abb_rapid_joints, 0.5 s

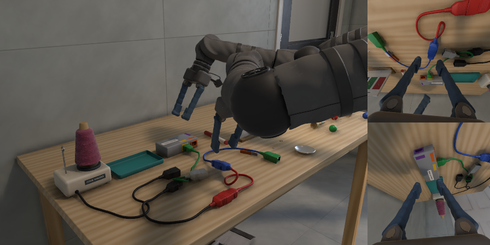R joints 61 17 -36 50 90 -95 -17, 753 -163 892, 25 43 -87, -87 50 0, 45. L joints 70 21 -84 97 85 -89 64, 550 -30 858, 27 -22 -94, 64 77 0, 44. Camera 291 784 1218, 41 -85 -32, -90 -43 -2
T_ROB_R: MoveAbsJ [61.4,17.2,-35.6,50.1,89.9,-95.5,-17.1], vmax, fine, tool0;
T_ROB_R: g_MoveTo 44.6;
T_ROB_L: MoveAbsJ [69.8,20.5,-84.3,97.4,84.9,-88.7,63.8], vmax, fine, tool0;
T_ROB_L: g_MoveTo 43.5;

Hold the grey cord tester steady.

T_ROB_R: MoveAbsJ [63.2,15.7,-38.2,49.7,87.0,-97.1,-7.5], vmax, fine, tool0;
T_ROB_R: g_MoveTo 29.6;
T_ROB_L: MoveAbsJ [70.7,12.8,-82.9,84.3,81.7,-86.2,64.0], vmax, fine, tool0;
